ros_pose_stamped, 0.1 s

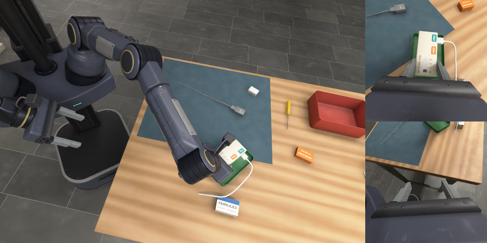R 404 54 150, 24 64 -73, 93 -37 -2, 80. L 663 419 66, -10 61 -79, 99 15 0, 52. Camera 800 150 708, -43 30 -85, 48 87 6
right_pose: {position: {x: 0.4044, y: 0.0541, z: 0.1497}, orientation: {x: -0.772, y: -0.520, z: -0.297, w: 0.213}}
right_gripper: {position: 0.0796}
left_pose: {position: {x: 0.6626, y: 0.4190, z: 0.0656}, orientation: {x: -0.616, y: -0.718, z: -0.210, w: 0.247}}
left_gripper: {position: 0.0515}

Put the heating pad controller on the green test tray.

right_pose: {position: {x: 0.4045, y: 0.0540, z: 0.1496}, orientation: {x: -0.772, y: -0.520, z: -0.297, w: 0.214}}
left_pose: {position: {x: 0.6590, y: 0.4267, z: 0.0600}, orientation: {x: -0.601, y: -0.728, z: -0.209, w: 0.253}}
left_gripper: {position: 0.0417}
